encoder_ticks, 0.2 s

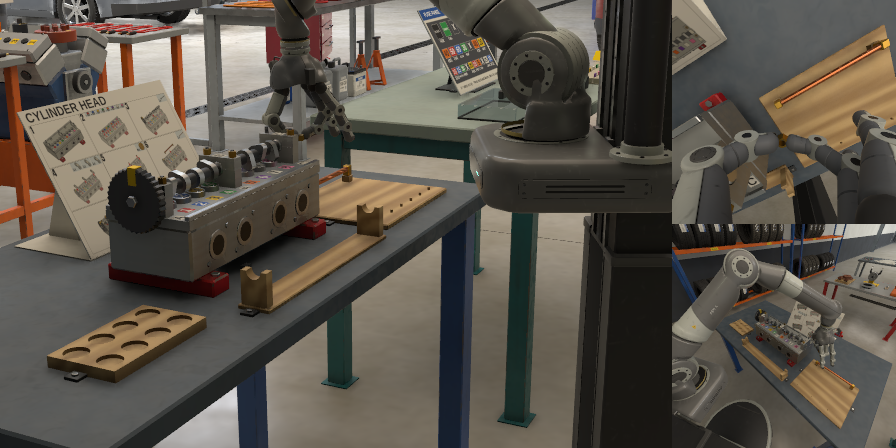R joints 26 48 -35 82 8 69 64, 473 -483 161, -4 -3 -100, -85 -53 5, 8, tips 0 -19 157, 30 98 175, 0 13 159, -30 98 175. Torso joints 807. Base. Camera 327 1646 614, 3 -96 -29, -100 -3 -1
2340,2591,1649,2985,2134,2829,2773,8,0,-19,157,30,98,175,0,13,159,-30,98,175,807,0,0,2048

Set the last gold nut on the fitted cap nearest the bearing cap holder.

2278,2560,1627,2978,2097,2895,2879,0,0,-14,155,30,95,176,0,6,156,-30,95,176,807,0,0,2048
